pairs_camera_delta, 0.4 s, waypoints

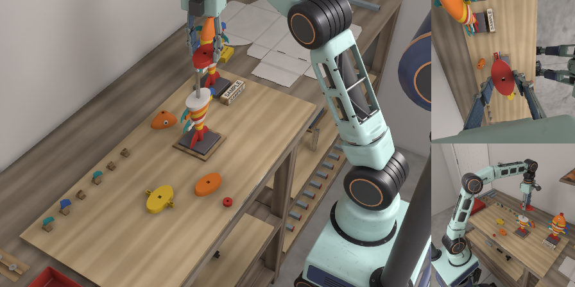R -28 -237 1373, 0 71 70, 92 28 -29, 52. Base. Camera 1121, 0 -71 -70

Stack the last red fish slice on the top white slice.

position x=-19 y=+10 z=-9 rotation rx=+0.1 ry=+5.6 rz=+6.1 grip=-4 | base forward=+0 left=+0 turn_left=+0.0
